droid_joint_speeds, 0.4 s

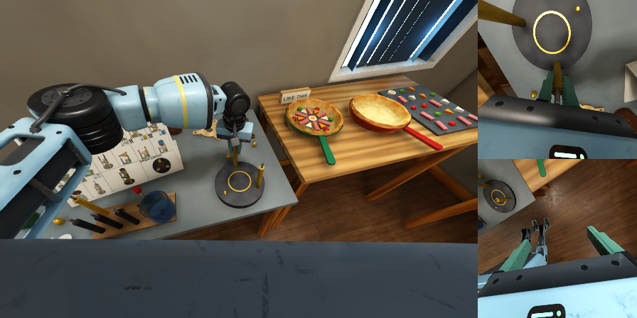R joints 19 123 35 108 -47 104 -145, 335 -369 1268, 0 0 -100, 0 -100 0, 110. L joints 110 9 -101 73 91 -78 -126, 541 18 898, 0 0 -100, 18 98 0, 17. Torso joints 448. Base. Head 1 54. Camera 163 1 1353, 59 1 -80, 1 -100 0

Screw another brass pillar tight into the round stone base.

[0.00, 0.00, 0.00, 0.00, 0.00, 0.00, 0.00, 0.00, 0.00, 0.00, 0.00, 0.00, 0.00, 0.00, -1.41, 0.88, 0.000, 0.000, 0.000, 0.000, 0.00, 0.00]
